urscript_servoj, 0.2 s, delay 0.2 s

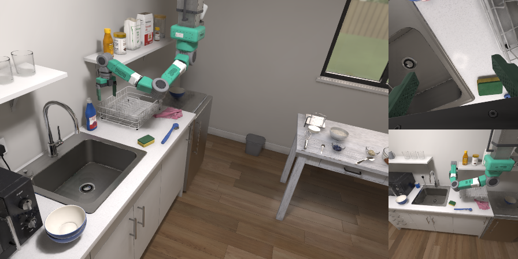R joints 0 -66 -113 96 -64 -115 22, -398 347 1175, -5 -3 -100, 96 -29 -4, 101. Torso joints 407. Base. Camera -1690 -586 1897, 83 23 -51, 32 -94 10
servoj([0.0003, -1.1598, -1.9784, 1.6810, -1.1101, -2.0102, 0.3821])
rq_move(22)
set_torso([0.407])
set_base([0.000, 0.000, 0.0000])

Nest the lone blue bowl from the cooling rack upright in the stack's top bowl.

servoj([-0.1883, -1.0186, -1.9914, 1.8355, -1.1643, -1.9791, 0.4058])
rq_move(59)
